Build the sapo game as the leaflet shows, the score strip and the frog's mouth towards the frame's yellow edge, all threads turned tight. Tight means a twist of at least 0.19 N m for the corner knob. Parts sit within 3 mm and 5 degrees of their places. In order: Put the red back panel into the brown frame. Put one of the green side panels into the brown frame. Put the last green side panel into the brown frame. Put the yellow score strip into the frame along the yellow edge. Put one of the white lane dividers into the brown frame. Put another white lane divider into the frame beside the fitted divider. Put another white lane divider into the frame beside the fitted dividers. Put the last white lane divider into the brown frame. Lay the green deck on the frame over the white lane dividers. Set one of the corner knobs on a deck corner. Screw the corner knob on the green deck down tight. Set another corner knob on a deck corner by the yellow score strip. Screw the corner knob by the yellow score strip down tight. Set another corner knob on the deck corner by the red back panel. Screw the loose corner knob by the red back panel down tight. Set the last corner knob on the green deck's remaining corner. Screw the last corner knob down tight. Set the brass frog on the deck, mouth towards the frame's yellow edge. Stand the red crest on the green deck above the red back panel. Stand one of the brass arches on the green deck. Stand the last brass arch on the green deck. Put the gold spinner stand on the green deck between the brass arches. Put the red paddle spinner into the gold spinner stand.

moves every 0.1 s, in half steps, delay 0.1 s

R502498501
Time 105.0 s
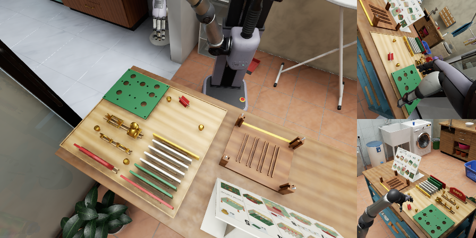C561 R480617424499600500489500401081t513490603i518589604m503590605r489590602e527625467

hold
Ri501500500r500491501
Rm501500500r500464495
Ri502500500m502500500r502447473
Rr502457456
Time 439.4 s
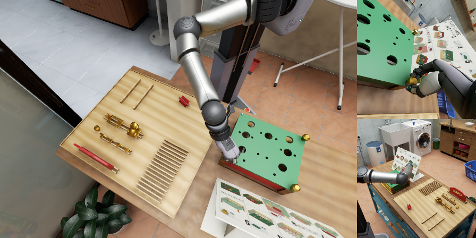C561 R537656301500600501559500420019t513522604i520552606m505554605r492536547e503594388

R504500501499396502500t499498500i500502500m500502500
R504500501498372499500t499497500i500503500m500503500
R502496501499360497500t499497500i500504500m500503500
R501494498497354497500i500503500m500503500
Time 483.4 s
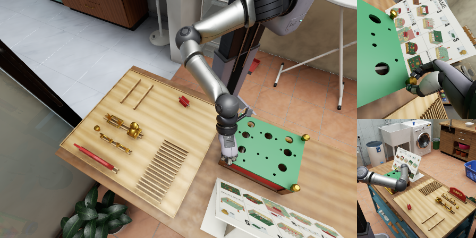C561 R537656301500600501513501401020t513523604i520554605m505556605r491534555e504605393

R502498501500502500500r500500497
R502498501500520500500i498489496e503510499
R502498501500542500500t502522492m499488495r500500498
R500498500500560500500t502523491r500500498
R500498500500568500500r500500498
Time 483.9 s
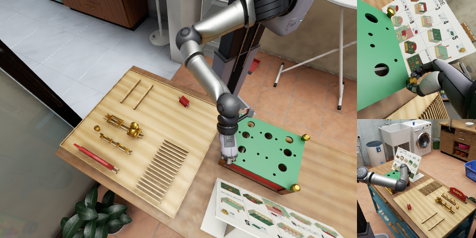C561 R537656301500600501505501400017t512525604i520553605m506556605r491534552e505606392

R498498499500570500500t505525490i498489496m499486494r500500498
R498498499498572499500t506528488i498487495m499484493r500501498e510494463
R498498499499572502500t507529487m500483492r500501498
R497498501500572500500t508529487r500501498
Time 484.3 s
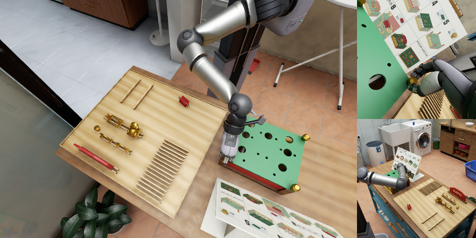C561 R538656301500600501469501405017t509525604i520552604m504556605r491534550e506606388

R497498501500572500500
R499500502500574500500t510529487r500501499
R499500502502574501500
R497500503502570501500t512529487m496481492r500501499
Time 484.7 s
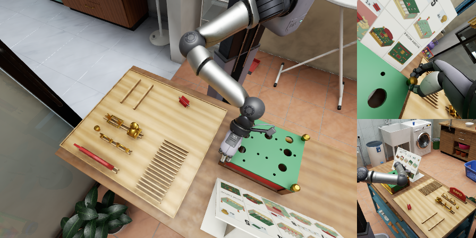C561 R538656301501600500436501423016t507525604i521551604m508557605r491535548e508602380

R496498505501552503500
Rt515529487i497490497m498481491
hold
R496498505
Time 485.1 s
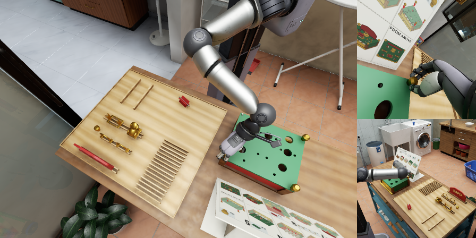C561 R538656300500600500416500445015t506526603i521550604m503556605r491536547e511593371

Rt515529486i496488495
hold
Rt512523491i497490496m498486494
R499498504501498498500t504508498i499497499m499495498
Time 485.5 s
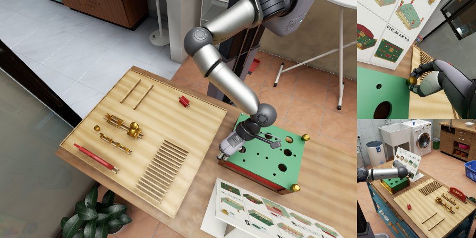C561 R538656301500600500415500447016t507525604i521552605m507556605r491536547e511592371

R499498504501486498500t500499500i501501500m500501500
R503500503501452498500t500498500i500502500m500502500
R503500503500414500500t500498500i500503500m500503500
R503498503498384499500t500497500i500504500m500504500
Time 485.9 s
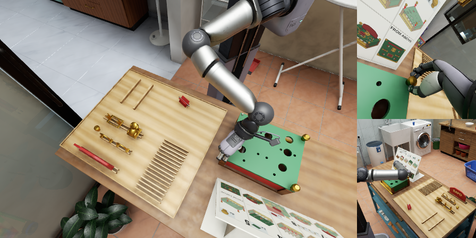C561 R538656301501600501423501437021t507523604i522554605m507558605r491536547e510595373

R500496504497370501500t503494500i500507500m499506500r500499504e475566604
R499494504496364500500t504495500i499506500r500497505
R497494501495368502500t504497501i498503500m499501500r500498505
R496494499493402502500m499498500r500499505
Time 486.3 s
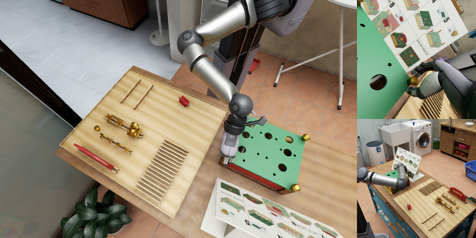C561 R538656302501600502480503402033t510518604i521561605m506564605r491534551e506606388

Rt502500500
hold
Rr500500501
hold
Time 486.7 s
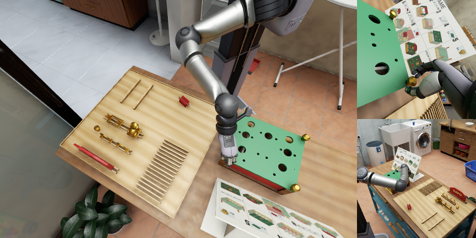C561 R537656301500600500513500401032t512517604i520561605m505562605r491534555e504606393

hold
Rt500503500i500496500m500495500
Rt500504500
Ri500496500m500495499
Rt500503500i500496500m500494499
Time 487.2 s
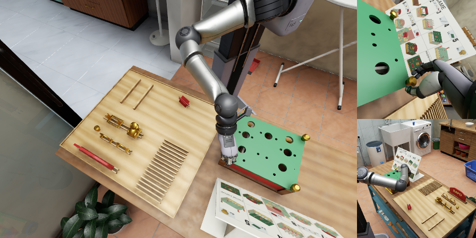C561 R537656301500600500513500401026t512519604i520558605m505558605r491534555e504606393

Rt500503500i500496500m500495500
Ri500496500m500501500
Rt500498500i500495500
Rt501510498i499495499m499493498
Rt502520494i498491497m499488496r500500497
Rt502519494
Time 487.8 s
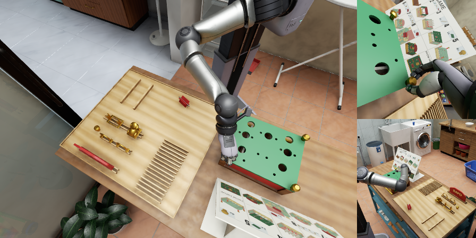C561 R537656301500600500513500401021t513522604i520553606m505556605r491534555e504606393

R501498503502504501500t502521493i499490496m500489496
R502498501502522501500t502520493r500500498
R502500501502544501500t502521492m500488495r500500498e505508491
R502500501500560500500t502520493m500489495r500500498
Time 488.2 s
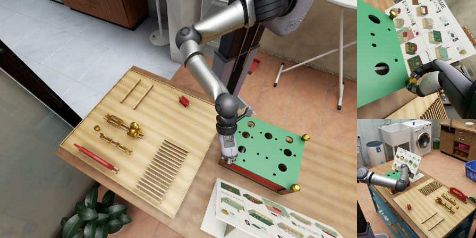C561 R537656301500600500511500401018t512524604i520553605m505555605r491534552e504606393

R502498501500570500500i498491497m499488495r500501498
R500498500500572500500r500501498
R500498500500574500500t507522492i497490497m499486494r500501498
R500498500500576500500t509525490i497489496m499484493r500501498e511486455
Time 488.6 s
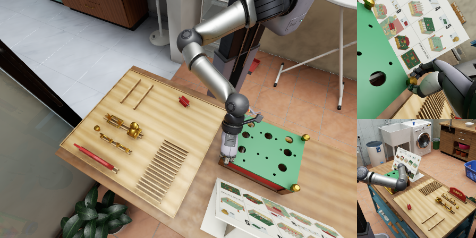C561 R538656301500600501478501403017t508524603i521552605m505556605r491535549e506606390

R497498501500572500500t511528488i497488495m499482492
R497498503499554502500t513528488r500501499
R497498503
Rt516528488
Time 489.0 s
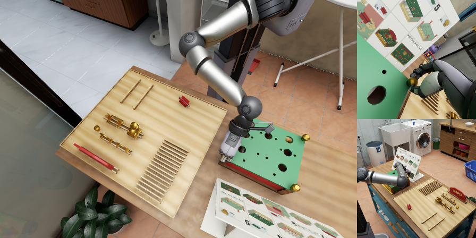C561 R538656301501600500444501417015t504525603i520550604m505556605r491536547e507604383

hold
Rt518528488m499482491
hold
Rt513522493i498492497m500486494
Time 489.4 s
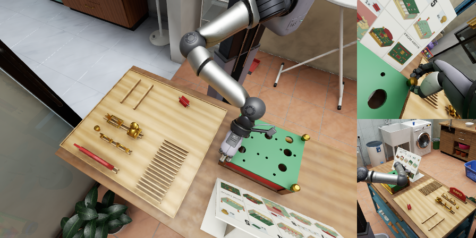C561 R538656301500600500440500420015t504525603i520550604m504556605r491536547e508603381

Rt505508498i499497499m501495498
Rt499499500i500501500m501501500
Rt500498500i500502500m501502500
Rt500497500i500502500m500504500
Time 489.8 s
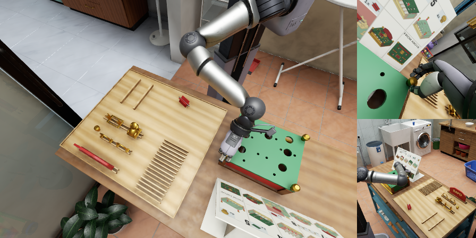C561 R538656301500600500439500421018t504524603i521552605m504556605r491536547e508603381

Rt500497499i499503499m500505500
Rt504490500i500511500m500509500r500499504
Rt506491501i500513500m501506500
Rt506494502i499510501r500499504
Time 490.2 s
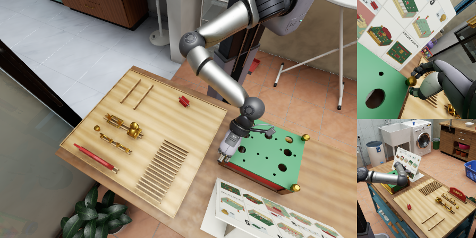C561 R537656301500600500439500421028t505519603i521557604m505562605r491536548e508603382

Rt504498501i499503501r500499504
Rt503500501r500499504
Rt502500500
hold
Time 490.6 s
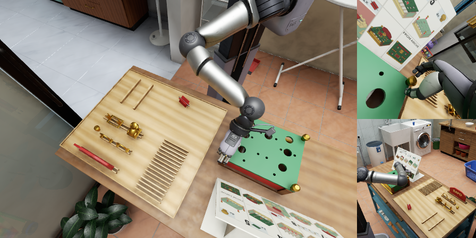C561 R537656301500600500439500421040t511513604i520566606m505565605r491534554e508603382

Rr500500501
R502494501
R502484501
R502470501
R502452501
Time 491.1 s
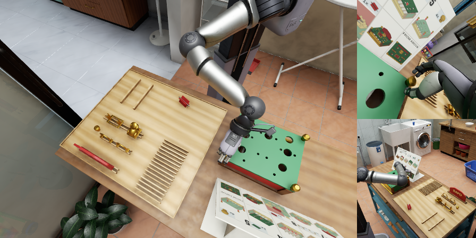C561 R537655301500600500439500421040t512513604i520566606m505565605r491534555e508603382

R501438503
R501440503
R501450503
R502468501
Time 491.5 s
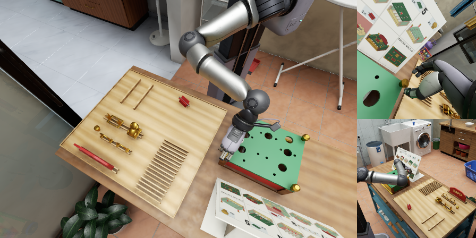C561 R537646301500600500439500421040t512513604i520566606m505565605r491534555e507603382

R502482501
hold
R502496501
hold
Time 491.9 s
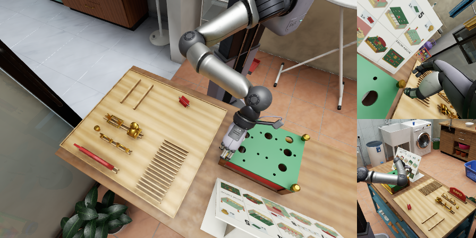C561 R537644301500600500439500421040t512513604i520566606m505565605r491534555e507603382

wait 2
B499500500
B495497500
B486492500
B474485500
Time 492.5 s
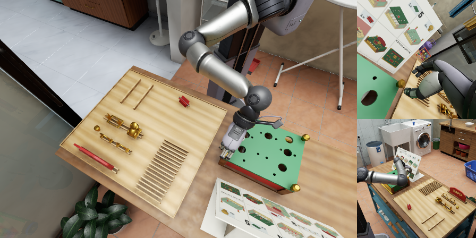C561 R537644301500600500439500421040t512513604i520566606m505565605r491534555e507603382

B464479500
B456474500
B449471500
B444469500
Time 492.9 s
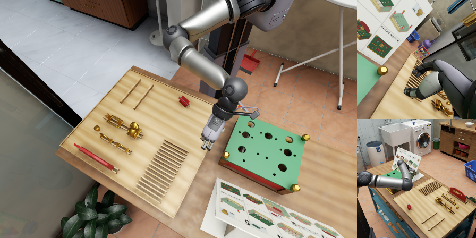C561 R520644310500600500439500421040t512513604i520566606m505565605r491534555e493603390

B442467500
B442466500
B443467500
B447469499
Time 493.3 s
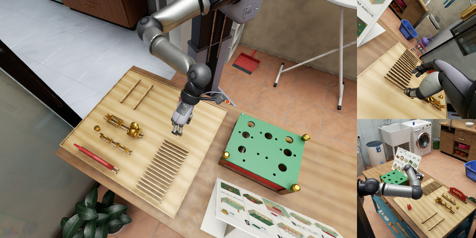C561 R495643324500600500439500421040t512513604i520566606m505565605r491534555e469603403

B452473499
B460477500
B468482500
B479488500
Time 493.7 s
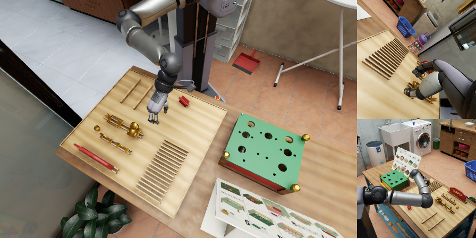C561 R476643335500600500439500421040t512513604i520566606m505565605r491534555e448603415

B489494500
hold
hold
hold
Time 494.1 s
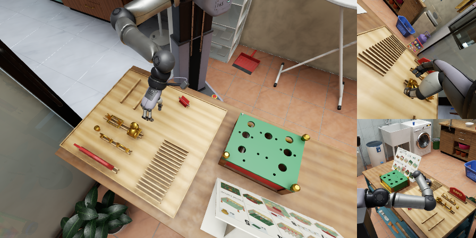C561 R472643337500600500439500421040t512513604i520566606m505565605r491534555e442602418

hold
hold
hold
hold
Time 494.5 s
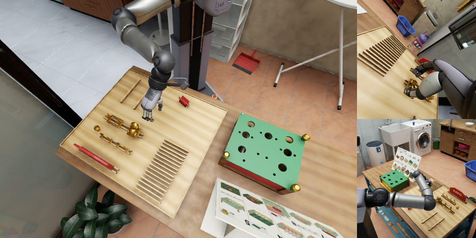C561 R472644337500600500439500421040t512513604i520566606m505565605r491534555e442603418

R482502502500506500500
R455508504500512500500
R420514507500520500500
R394520508500528500500
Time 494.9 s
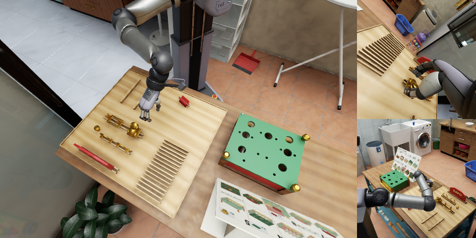C561 R468644338500600500436500423040t512513604i520566606m505565605r491534555e442603419

R376524510500532500500
R365526512500536500500
R360526512499536502500
R360526512499538502500e500518522
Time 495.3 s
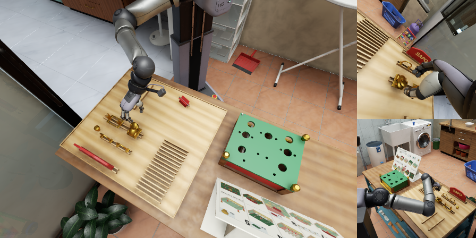C561 R449648339501600500424501435040t512513604i520566606m505565605r491534555e441607425

R360526512499538502500e501514513
R361526510500538500500e503510503
R361526510500536500500
R361528510499536502500
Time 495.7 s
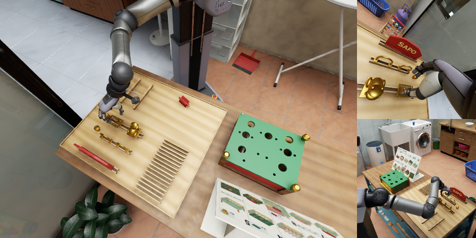C561 R427652340501600500413501451040t512513604i520566606m505565605r491534555e441609428

R366530512499536502500
R376534510499532502500
R407540507499524502500
R442544505499516502500
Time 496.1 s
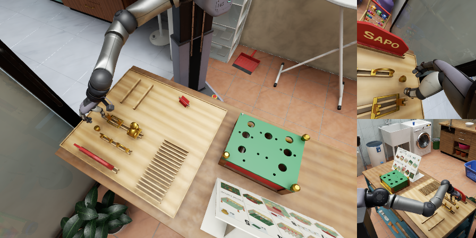C561 R406658342501600500405501468040t512513604i520566606m505565605r491534555e441608425

R473534502
hold
hold
hold
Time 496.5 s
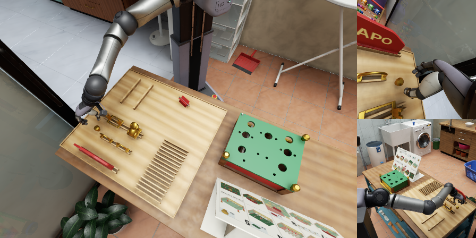C561 R401663342500600500404500473040t512513604i520566606m505565605r491534555e442608422

hold
R500518494
R500538489e512508475
R498556489
R499562491
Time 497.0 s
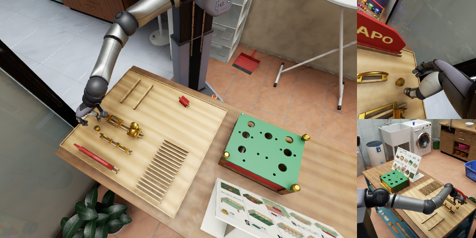C561 R401665342500600500404500473040t512513604i520566606m505565605r491534555e443608421

R501560496
R503552499
R502536501
hold
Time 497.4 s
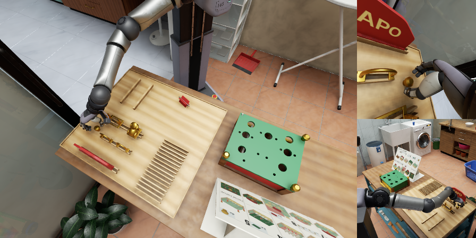C561 R400675340500600500404500473040t512513604i520566606m505565605r491534555e446610417

hold
hold
hold
Rt500504500i500495500m500496500
Rt500505500i500494500m500495500
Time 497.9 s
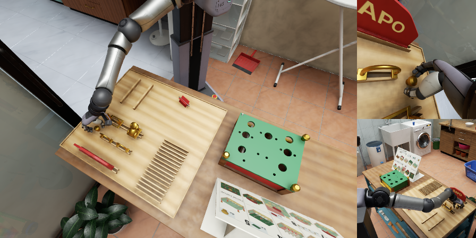C561 R400677340500600500404500473040t512513604i520566606m505565605r491534555e446611416

Ri500494500m500495500
Rt500504500i500494500m500495500
Rt500504500i500494500m500495500
Rt500504500i500494500m500495500
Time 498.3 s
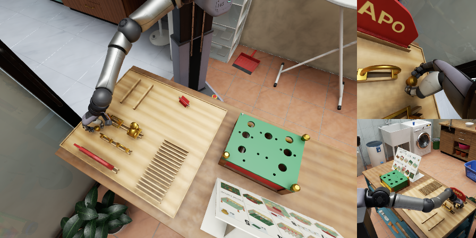C561 R400678340500600500404500473029t512518604i520558606m505560605r491534555e446611416

Rt500504500i500493500m500495500
Rt500504500i500493499m500495500
Rt500499500i500499499m500495500
Rt501505499i499496499m500498499
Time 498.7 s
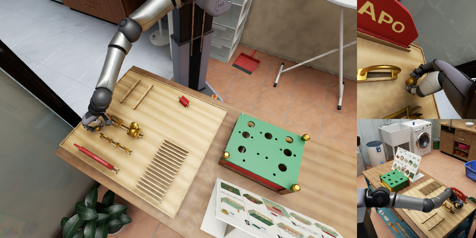C561 R400677340500600500404500473020t512520605i521552606m505554606r491534555e446611416

Rt501513497i498494498m500497498r500500498
Rt501515496i499493498m500496497
Ri499493498r500500498
Rt502513497i499492498m499494498r500500498
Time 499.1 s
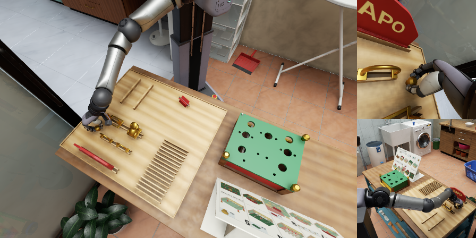C561 R400678340500600500404500473019t512521604i520552606m506553605r491534554e446611416

R502492501r500500498
R502474501r500500498
R502448501
R503420503r500500498
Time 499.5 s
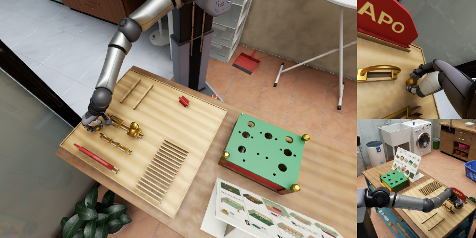C561 R400677340500600500404500473018t512522604i521551606m505553605r491534552e446611416

R507398503502498501500e480474524
R526392504502496501500t502515496i498492497r500501498
R552398503502492501500t502517495i498491497m500493497r500501498
R588424504500488500500t502518495i498490497r500501498
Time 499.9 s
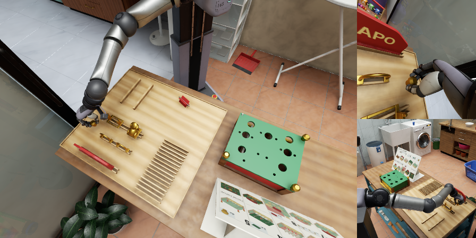C561 R401664340500600500404500472018t512522604i521551606m505553605r491534550e443607420

R618450505499482502500r500501498
R639472507500480500500
R650482507502478501500i498490496m500492497r500501499e499514519
R654488506502478501500
